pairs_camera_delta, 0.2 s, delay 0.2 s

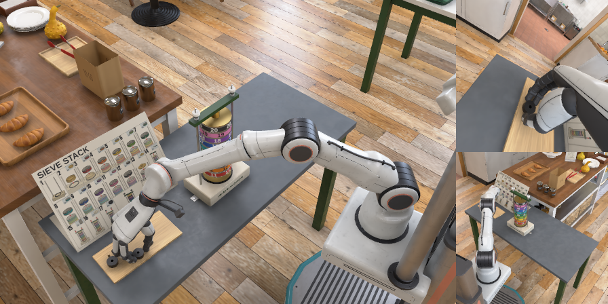R -286 317 1463, 1 70 71, -80 43 -41, 29, tips 21 40 177, 34 91 178, 9 91 178, -14 57 94, -30 55 84. Base. Camera 1303, 0 -70 -72

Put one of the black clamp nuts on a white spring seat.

position x=+7 y=-48 z=-26 grip=-17 thumb thumb_x=+1 thumb_y=+13 thumb_z=-3 index index_x=-1 index_y=-6 index_z=-1 middle middle_x=+0 middle_y=-6 middle_z=-2 ring ring_x=+0 ring_y=+0 ring_z=-7 little little_x=+1 little_y=+1 little_z=-7
